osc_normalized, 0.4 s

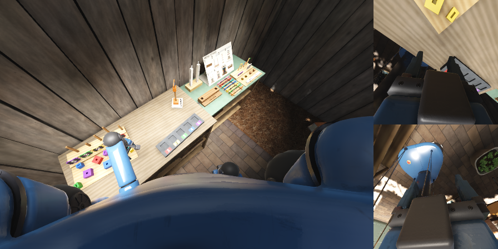R 150 -205 960, 1 0 -100, 0 -100 0, 94. L 360 305 980, 1 -1 -100, 91 -42 1, 63. Base. Camera 94 -9 1752, 47 -7 -88, -14 -99 0

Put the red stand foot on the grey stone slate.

[0.000, 0.000, 0.000, 0.000, 0.000, 0.000, -1.00, 0.056, 0.550, -0.020, 0.003, -0.005, 0.014, -0.34, 0.000, 0.000, 0.000]
